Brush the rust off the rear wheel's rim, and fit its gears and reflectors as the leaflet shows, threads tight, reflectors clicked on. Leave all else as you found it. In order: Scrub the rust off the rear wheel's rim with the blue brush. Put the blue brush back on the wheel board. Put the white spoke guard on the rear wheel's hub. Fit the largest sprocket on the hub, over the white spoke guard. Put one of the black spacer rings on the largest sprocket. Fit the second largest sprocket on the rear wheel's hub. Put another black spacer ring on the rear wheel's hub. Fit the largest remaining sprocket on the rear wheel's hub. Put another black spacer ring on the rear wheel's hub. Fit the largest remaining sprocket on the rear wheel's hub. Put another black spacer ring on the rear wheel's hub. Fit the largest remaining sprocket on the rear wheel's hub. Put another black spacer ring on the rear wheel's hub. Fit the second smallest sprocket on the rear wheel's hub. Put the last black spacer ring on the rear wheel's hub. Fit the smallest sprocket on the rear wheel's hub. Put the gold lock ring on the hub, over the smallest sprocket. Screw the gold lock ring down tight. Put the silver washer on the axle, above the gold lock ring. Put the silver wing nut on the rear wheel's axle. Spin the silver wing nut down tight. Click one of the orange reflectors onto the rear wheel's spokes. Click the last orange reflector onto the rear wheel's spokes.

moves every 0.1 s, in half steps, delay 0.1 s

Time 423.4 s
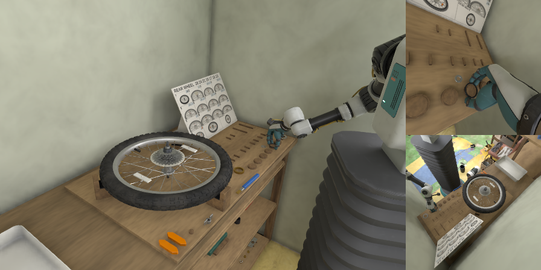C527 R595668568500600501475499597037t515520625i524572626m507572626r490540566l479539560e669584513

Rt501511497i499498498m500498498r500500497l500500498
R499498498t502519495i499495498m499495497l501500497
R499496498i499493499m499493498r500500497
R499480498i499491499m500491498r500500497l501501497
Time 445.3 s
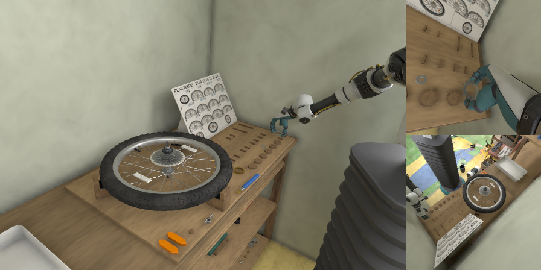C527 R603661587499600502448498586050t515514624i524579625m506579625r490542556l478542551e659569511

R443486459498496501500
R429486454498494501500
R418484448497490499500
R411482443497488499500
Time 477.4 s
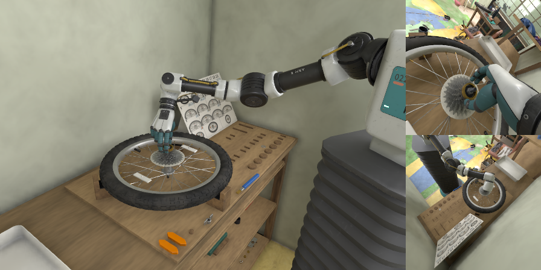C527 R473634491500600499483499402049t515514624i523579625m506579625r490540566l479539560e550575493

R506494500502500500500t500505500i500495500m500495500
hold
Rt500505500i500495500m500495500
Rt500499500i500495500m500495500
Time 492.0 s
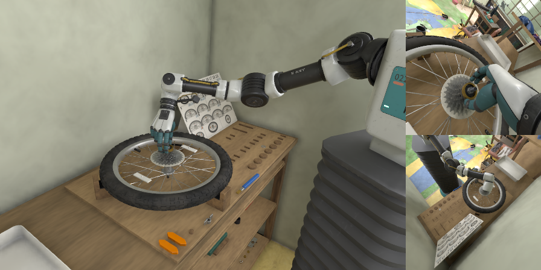C527 R473634491500600499482499402050t515515624i524579626m507579626r490540566l479539560e549575493

Rt500504500i500496500m500496500
Rt500505500i500495500m500494500
Rt500505500i500494500
Rt500499500i500494500m500494500
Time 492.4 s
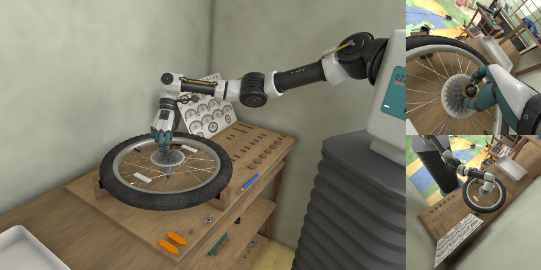C527 R473634492500600500483500402043t515517624i524575626m507575626r490540566l479539560e549575492

Rt501504499i500498499m500498499
Rt501513498i499495499m499495498r500500498l500500498
Rt502522496i499493498m499493497r500500497
Rt501522495i499491498m499492497l501500497
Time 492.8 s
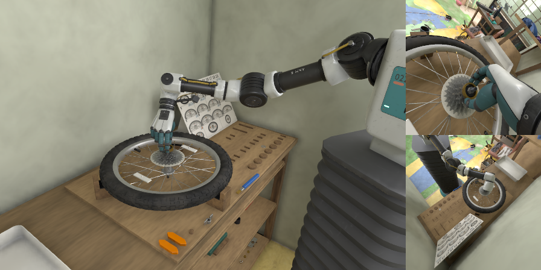C527 R473634492500600500482500402039t515518624i524572625m506572625r490540565l479539559e549575492

Rt501523495i499489498m500490497r500500497
R504494498500520500500r500500497l501500497
R504494498500546500500
R504494498500562500500t502522495r500500497l500500498
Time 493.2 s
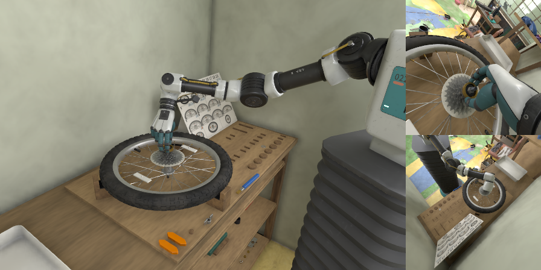C527 R473634492500600500473500404037t514520624i524572625m506572625r490540561l479539556e555578498

R504496498500570502500l500500498
R504496498500574502500
R504496496500574500500r500501498l500501498
R502496496500572500500
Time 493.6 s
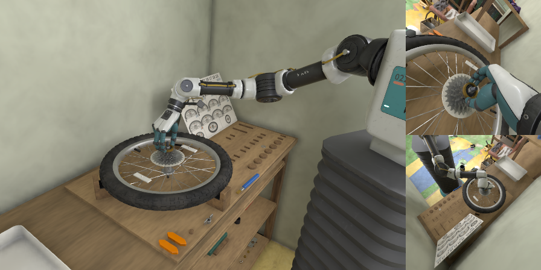C527 R473634492500600501429501430037t513520624i524571625m506572625r490540559l479540553e570577512

R502496496500568502500
R502496496500570502500t506522495r500501499l500501499
R502496496500572500500
R502496496500572500500
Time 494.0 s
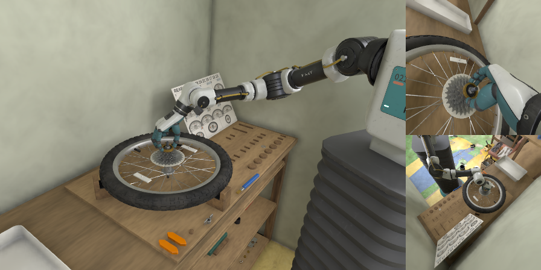C527 R473634492500600500404500473037t512520624i524571625m506572625r490541557l478541552e576580513

R502496496500584500500t507522495r499501499l500501499
R500496496502596500500
R500496496502602500500
R500496496502604500500
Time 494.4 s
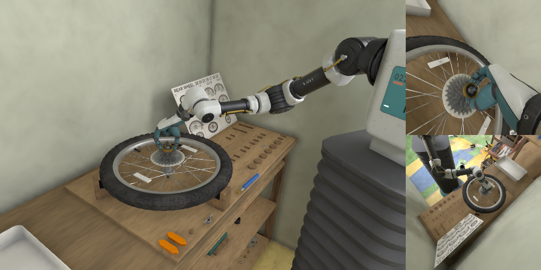C527 R473634492500600500406500535037t513520624i524572625m506572625r490542556l478542551e575594499

R500496496502604498500
R500496496500604498500
R500496496500604498500
R500496496502604498500
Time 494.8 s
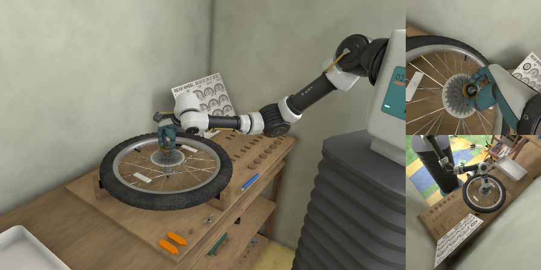C527 R473634492499600499455501589037t514520624i524572626m506572625r490542556l478542551e563600476

R500496496502602498500
R500496496502596498500
R500496496500586498500
R500496498500570498500
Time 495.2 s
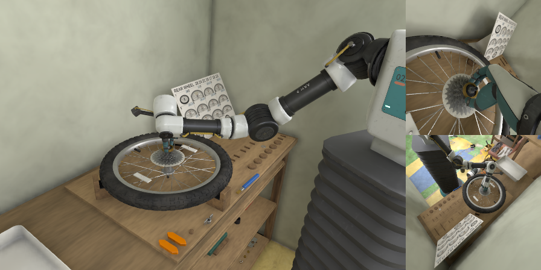C527 R473634492499600500525500597037t514520624i524572626m506572625r490542556l478542551e546589461

R500494496500554498500
R500494496500528498500
Ri498489497r500501500
hold
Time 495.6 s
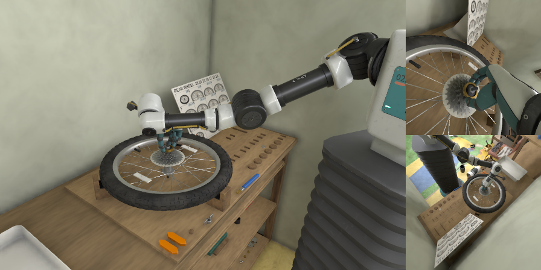C527 R473634492500600500554500584037t513520624i524572625m506572625r490542556l478542551e539579457

hold
Rt504513498i499493499m500493499
Rt501502500i500499500m500499500
Rt500498500i500502500m500502500
Rt500496500i500504500m500504500
Rt501495500i500506500m500505500r500499501l500499501
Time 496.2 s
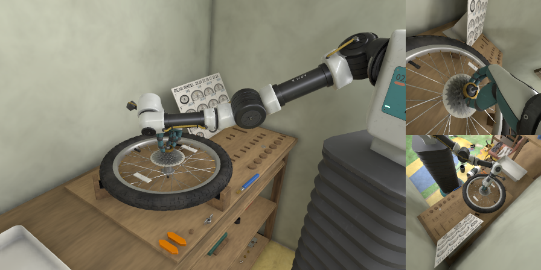C527 R473634492500600500553500584041t513518624i524573625m506575625r490543556l478542551e539579457

Rt502496500m501505500r500500503
Rt502498500m501502500r500499505l500499504
Rt501500500l501498506
R506496498500492500500r500497504
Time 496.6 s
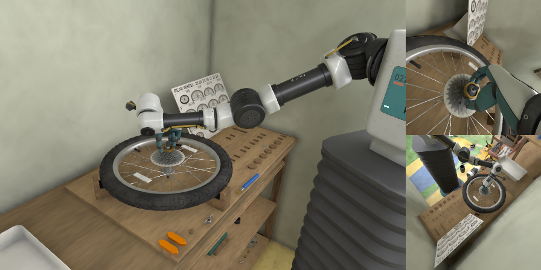C527 R472634492500600500553500585050t514514624i524579625m507579626r490542560l478541554e539579457

R504496498500470500500r500498504l500500503
R506496500500448500500l500500502
R506496500500428500500r500500502
R504496500500416500500r500500502
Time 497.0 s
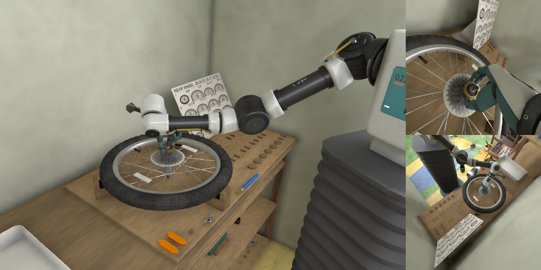C527 R473634492500600500529500596049t515515624i524579625m507579626r490540564l478540558e549591463

R502496498500408500500l501500501
R502496498500400502500
R502496498500398502500
R504496498498396500500
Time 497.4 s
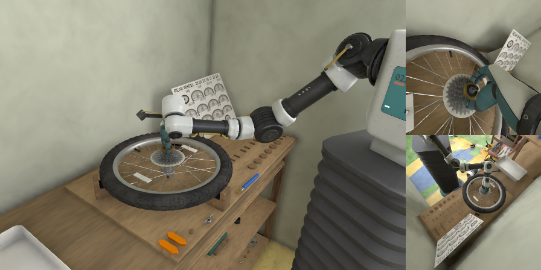C527 R473634492500600500461500592049t515515624i524579625m507579626r490540566l479540559e564600478

R502496498498398500500
R502496498498398500500
R502496496498398500500
R502496496498398500500
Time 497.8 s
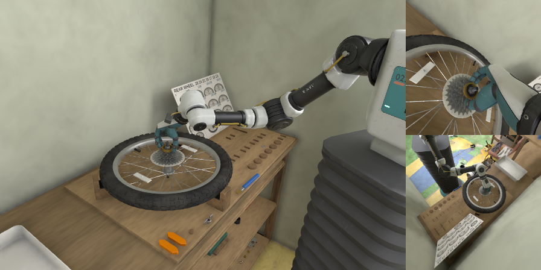C527 R473634492501600501408500540049t515515624i524579625m507579626r490540566l479540559e575592502

R502494498498408502500
R500494500498420502500
R500494502498428500500
R500496502498432500500
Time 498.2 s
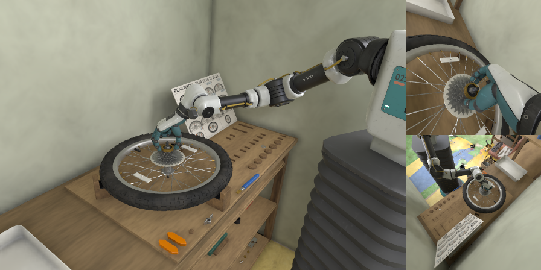C527 R474634491500600501403501476049t515515624i524579625m507579626r490540566l479540559e575579513

R498496502498432500500
R498496502498432500500
R500494500498430500500
R502494500500426500500
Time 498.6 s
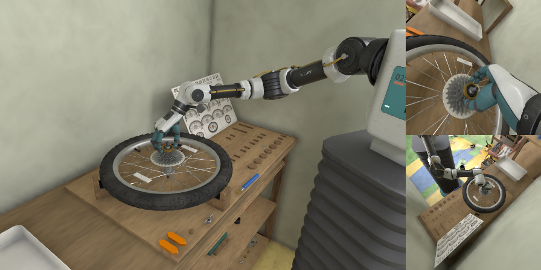C527 R473634492500600501426501433049t515515624i524579625m507579626r490540566l479540559e568577510

R502496498500424500500
R502496496500428500500
R502496496500436500500
R504496496500458500500
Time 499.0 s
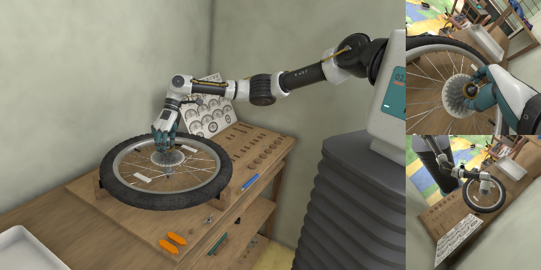C527 R473634492499600500470500405049t515515624i524579625m507579626r490540566l479540559e552577496

hold
hold
R508494502502500500500
R506494500
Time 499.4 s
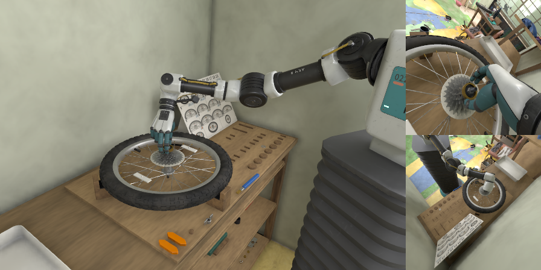C527 R473634491500600499483499402049t515515624i524579625m507579626r490540566l479540559e550575493

Rt500504500i500496500m500496500
Rt500505500i500495500m500495500
Ri500495500m500494500
Rt500499500i500494500m500494500
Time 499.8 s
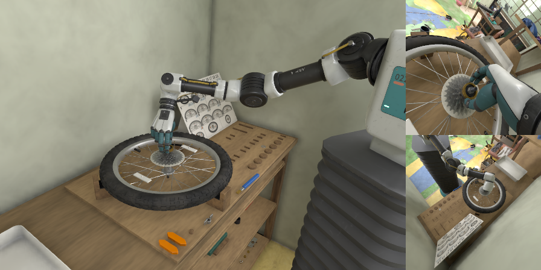C527 R473634492500600500483500401043t515517624i524575626m507575626r490540566l479540559e549575493

Rt501503500i500499500m500499500
Rt501512498i499495499m499496498r500501498l500500499
Rt502523495i499492498m499492497r500500497l500500497
Rt501519496m500493497
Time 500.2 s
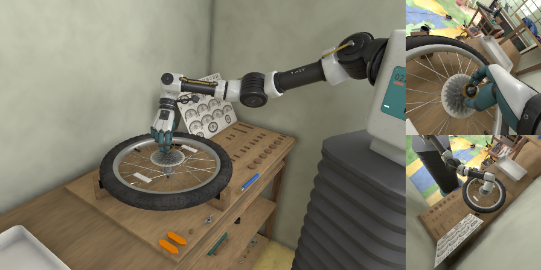C527 R473634492500600500483500402038t515519624i524572625m506571625r490540564l479540558e549575493

R504496498500502500500t502521495i499491498m500492497r500500497
R504496498500520500500t502522495i499490498m500491497r500500497l501501498
R504496498500544500500l501501498
R504496498500562500500t502523494i498489497r500500497l501501498
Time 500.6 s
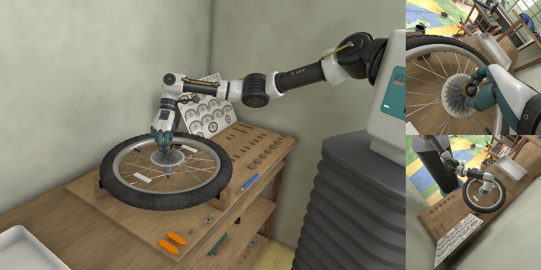C527 R473634492500600500468501405037t514520624i524572625m506571624r490540561l479540555e555578498

R504496498500572500500t503525493m500490497l500500498
R504496498500576500500t504529492i498486497m500488496r500501497l500500498
R504496496500574502500l500500498
R502496496500570502500r500501498l500501498
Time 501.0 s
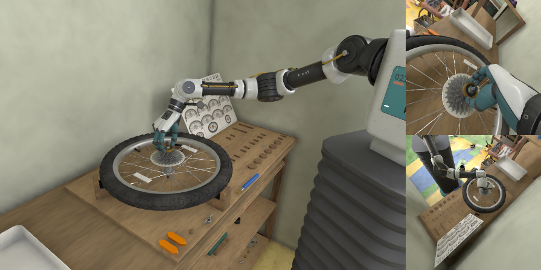C527 R473634492500600501424501435037t513520624i524572625m507572625r490540558l479541553e570577512

R502496494500568500500t505527492r500501499
R502496496500570500500t506526493i498488497m499489496r500501499l500501499
R502496496500572502500t506524494i498489497m499490497r499501499
R502496496500572502500t506523494i499490497r499501499
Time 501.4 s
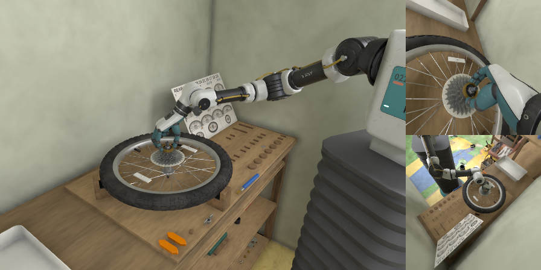C527 R473634492500600500402500479037t513520624i523572625m506572625r490542557l478542551e576580513

R502496496500584500500t506522495r499502499
R500496496502596500500m500490497
R500496496502602500500t505523494i498488497
R500496496502604500500t505524493i498487497m500489496
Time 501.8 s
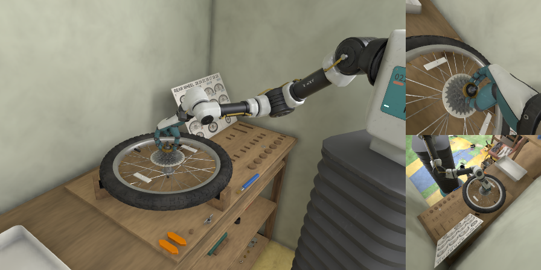C527 R473634492500600499410500543037t514521624i524573625m506572625r489543556l478542551e575594499

R498496496502606498500t505525493
R498496496500606498500t505527493i499485497m500487496
R498496496500604498500t505528492
R500496498502604498500
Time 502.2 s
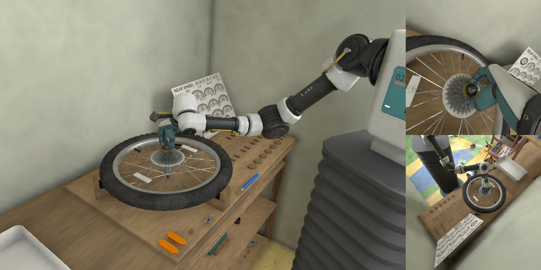C527 R473634492499600499464501593037t513520624i524572625m506572625r489543556l478542551e563600476

R500496498502602498500t506527493i498487497m500488497
R500496498502598498500t508524494i498489497m500489497
R502496496500586498500t510522495i498490498m500489497
R504496496500574498500t513520496i498492498m499490497
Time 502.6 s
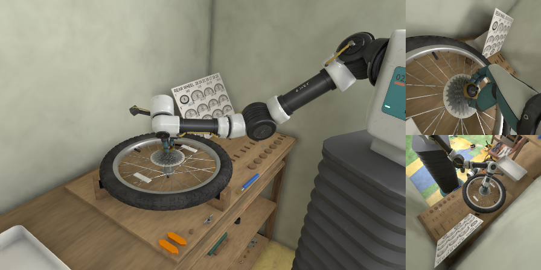C527 R473634492499600500531500595036t505521623i524571625m507573625r489543556l478542551e546588461

R504494496500556498500t518517497i498493499
R508494494500532496500t517517497i498495499
Rt512518496i498495499
Rt502517495i499494498m499486495
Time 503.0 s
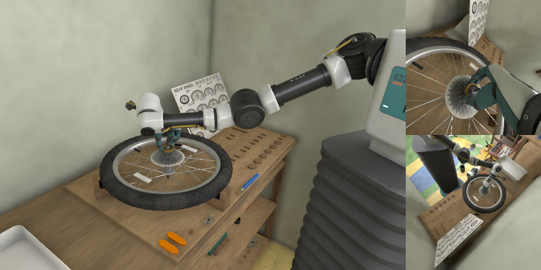C527 R472634493499600501553500585033t520523624i524569625m507575625r489543556l478542551e539579457

Rt499518495i499493498m499485495
hold
Rt499519495m499484495
Rt499512497i499496499m499490497
Rt500502500i500499500m500498500
Rt500498500i500502500m500502500
Rt500496500i500504500m500504500
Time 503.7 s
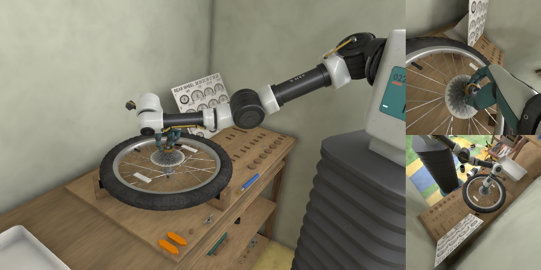C527 R472634493499600501553500584036t520522624i525570625m508576626r489543556l478542551e539579457

Rt499494500i499508500m499506500r500499501l500499501
Rt496493500i499508500m499505500r500499502l500500503
Rt496495500i499507500m499501500r500498506l500499504
Ri500503500r500499504l501497504
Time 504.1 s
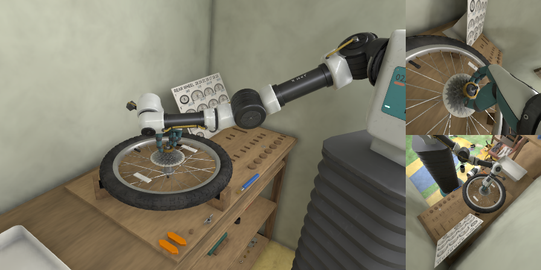C527 R473634492500600500554500584050t517515624i524579625m507581626r490542558l478541554e539579457

R502496500500490500500r501497504l501498505
R502496500500468500500r501498504l501499503
R506494500500446500500
R506494498500428500500t499500501r500500502l500500502
